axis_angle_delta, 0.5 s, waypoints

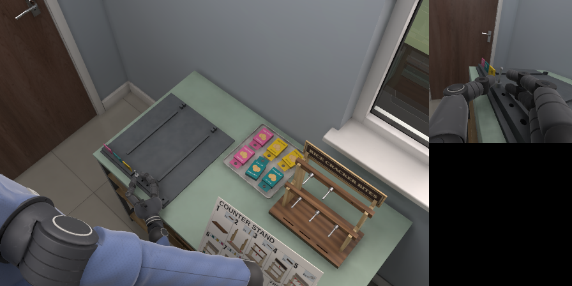R 515 52 53, 60 80 1, 80 -59 12, 19, tips 0 -21 177, 15 20 178, -15 20 178. Base. Camera 18 -694 1620, 43 31 -85, 52 -85 -4

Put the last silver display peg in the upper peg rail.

position: 1.6 2.2 -0.2; gripper: 1.9; thumb: 0.0 0.0 0.0; index: 0.0 -0.1 0.0; middle: 0.0 0.0 0.0
